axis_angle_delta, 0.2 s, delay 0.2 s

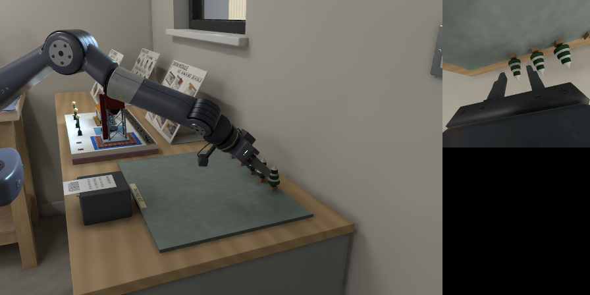R 769 -336 80, 73 1 -69, -1 100 0, 45. Base. Camera 303 -1121 452, 39 86 -33, 91 -40 1

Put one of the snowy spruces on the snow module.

position: 0.4 -0.3 -0.5; rotation: -0.57 -0.81 0.11 0.4
